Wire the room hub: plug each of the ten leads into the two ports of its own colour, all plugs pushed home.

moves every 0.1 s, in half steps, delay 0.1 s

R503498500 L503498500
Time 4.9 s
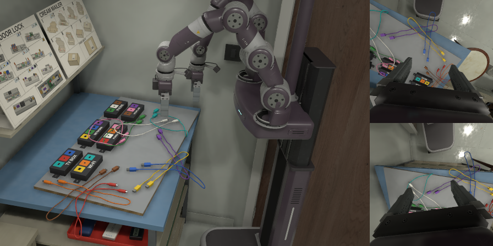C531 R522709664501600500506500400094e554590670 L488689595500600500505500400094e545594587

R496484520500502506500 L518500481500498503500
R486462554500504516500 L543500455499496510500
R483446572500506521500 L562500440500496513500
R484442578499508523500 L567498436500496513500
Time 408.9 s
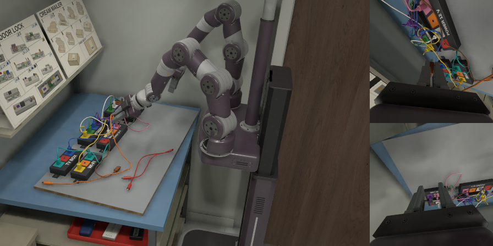C531 R495720700476597507472500404036e551613674 L432726639426565515528551419011e507633604

L507498529477526512500
L507498529477526512500
L508498531475526511500
L512500529475526511500
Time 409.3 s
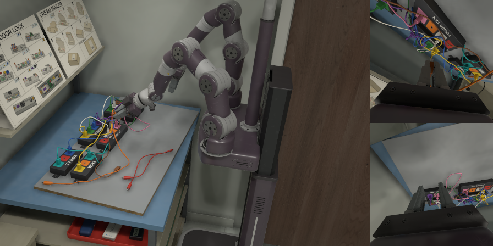C531 R495720700476597507472500404036e551613674 L434727646424562518507536407011e507634608

L516504527477526512500
L519522524477524512500
L520540525474524512500
L518546526476524513500
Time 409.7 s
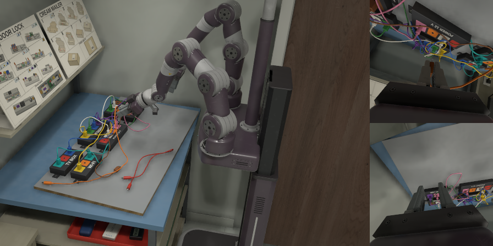C531 R495720700476597507472500404036e550613674 L437729652423560522486517402011e507636613

L516548524477522512500
L511548515486514507500
L506546502
L501528498
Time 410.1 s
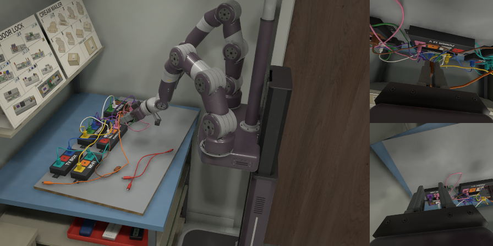C531 R495720701476597507472500404036e550613674 L440740657421557523471500404011e504645620

L501508498
hold
L503498497
hold
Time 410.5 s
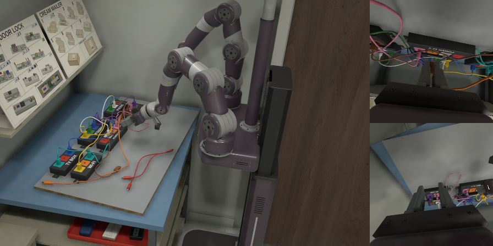C531 R495720700476597507472500404036e550613674 L440744658422557524471500404011e503648622

hold
hold
hold
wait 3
L497508497498500499500
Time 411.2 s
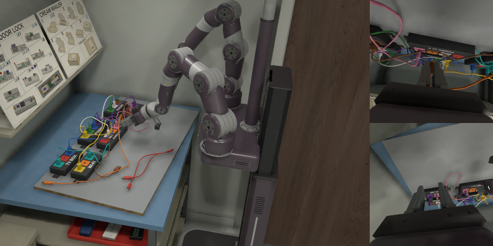C531 R495720700476597507472500404036e550613674 L440744657422557524471500404011e503648622

L493518496497500497500
L490522499497500497500
L487522502497500497500
L482516503
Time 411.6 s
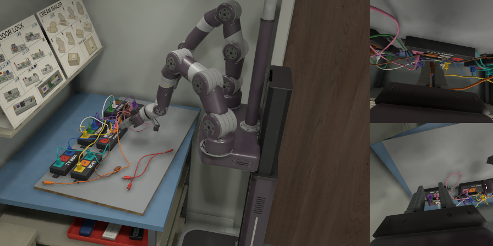C531 R495720700476597507472500404036e551613674 L438748657422559523471499404011e501651623

L478508505
L476504506
L476500506
L478502505
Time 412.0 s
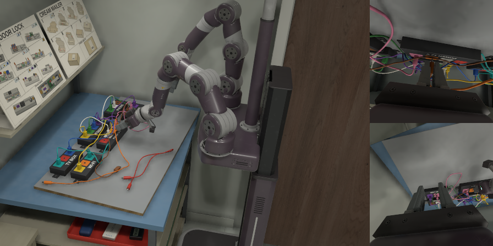C531 R495720700476597507472500404036e551613674 L433750659423559522471498404011e498654623

L480502504
L486502504
L490500502
L496502499
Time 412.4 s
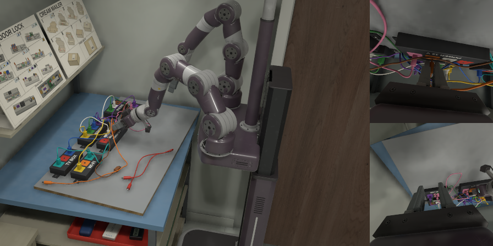C531 R495720700476597507472500404036e551613674 L428751660423560522471498404011e495656624

L500504497
L501506498
L501506498
L503506497
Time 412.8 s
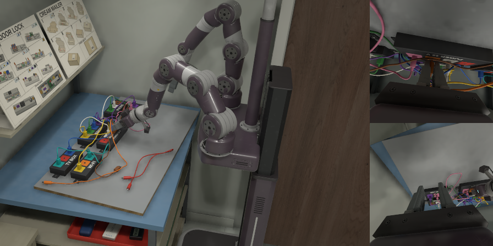C531 R495720701476597507472500404036e550613674 L427753661423559523471498404011e495657624

L501508498
hold
hold
L503512497
